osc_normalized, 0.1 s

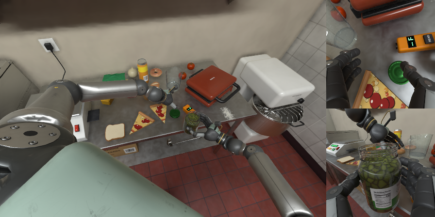R 562 105 887, 15 99 -3, 99 -15 0, 76, tips 0 -48 145, 23 45 147, 0 46 146, -23 46 146. L 664 278 872, 66 -16 -74, -48 -84 -25, 83, tips 0 51 145, 23 -50 146, 0 -50 147, -23 -50 147. Camera 123 40 1523, 54 31 -78, 50 -87 0

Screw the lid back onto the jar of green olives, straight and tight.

[0.000, 0.000, 0.000, 0.000, 0.000, 0.000, 0.02, 0.000, 0.000, 0.000, 0.000, 0.000, 0.000, 0.000, 0.000, 0.000, 0.000, 0.000, 0.000, -0.017, -0.020, -0.018, 0.064, 0.108, -0.081, -0.33, 0.000, 0.000, 0.000, 0.000, 0.000, 0.000, 0.000, 0.000, 0.000, 0.000, 0.000, 0.000]
